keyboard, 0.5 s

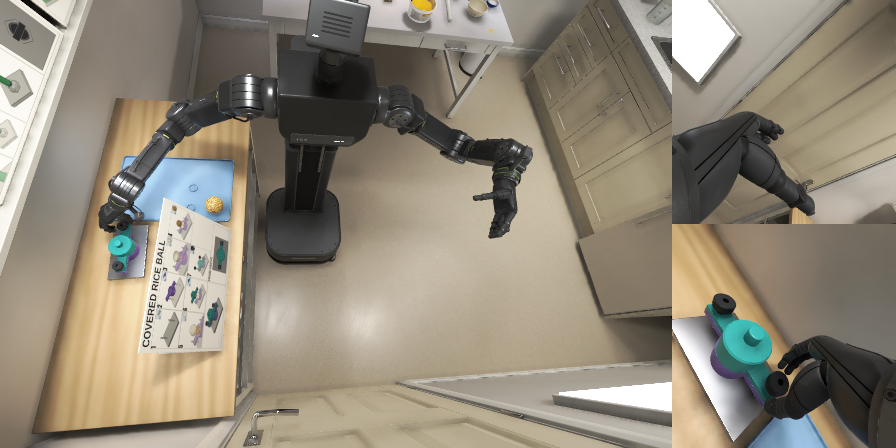R -555 1079 393, 0 100 0, -89 0 -46, 41, tips 12 12 104, 19 65 105, 6 66 105, -8 34 53, -18 33 47. L 466 638 306, -85 2 -52, -51 -20 84, 81, tips 13 10 103, 18 -89 104, 3 -89 105, -11 -90 102, -24 -88 86. Base. Camera 1161, 14 92 38, 99 -15 0

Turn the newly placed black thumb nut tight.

R> a15 f1 s23 little 0 0 1
